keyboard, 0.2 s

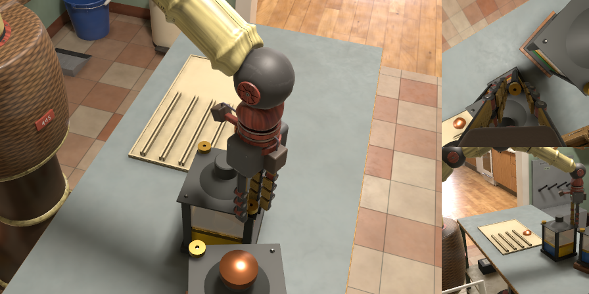R 68 683 515, 0 100 0, -68 0 -73, 36. Base. Camera 881, 2 72 69, 100 -2 0

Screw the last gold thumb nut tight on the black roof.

> d1 q24
